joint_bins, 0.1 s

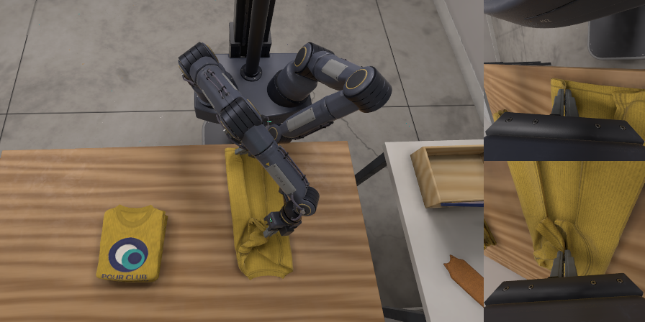R joints -28 76 4 55 -56 70 48, 612 14 846, 28 -41 -87, -9 89 -45, 3. L joints -9 52 18 127 34 3 -21, 296 -67 830, -8 -57 -82, 12 81 -58, 2. Torso joints 509. Base. Camera 750 -150 1892, -36 8 -93, 7 100 6

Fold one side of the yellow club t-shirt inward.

128 127 128 125 129 130 125 2 129 127 128 129 128 128 128 3 128 128 128 128
